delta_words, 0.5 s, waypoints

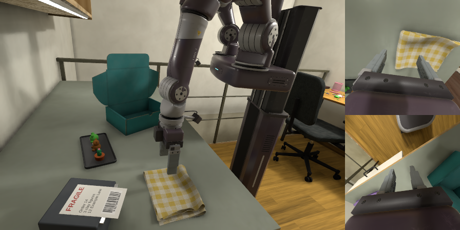R 65 263 1090, -6 100 0, -7 0 -100, 40. L 18 359 464, 1 100 -3, 29 -3 -96, 82. Base. Camera 413, 4 40 91, 100 -9 0

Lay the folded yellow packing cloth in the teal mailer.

R right 0 tipaway 0 L left 2 down 40 near 4 B500500500
